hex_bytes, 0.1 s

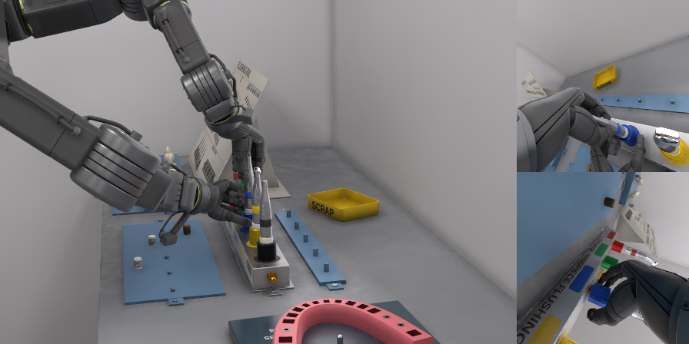R -28 458 1455, 90 44 5, -6 0 100, 41, tips 13 12 104, 21 66 106, 6 65 105, -8 34 52, -18 34 48. L -27 379 1455, 0 100 0, -55 0 -83, 9, tips 12 -28 104, 18 -50 106, 3 -50 105, -11 -44 102, -23 -46 92. Base. Camera 514, -1 25 97, 100 3 0

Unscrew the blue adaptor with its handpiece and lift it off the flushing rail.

8048027FC8CD80886084A7FD82E7FF8057D98017FF7D68028007F880D8047F880D8008008007FA80B6CAFFF8017E37F48028117F3800800800800800800800800800800800800
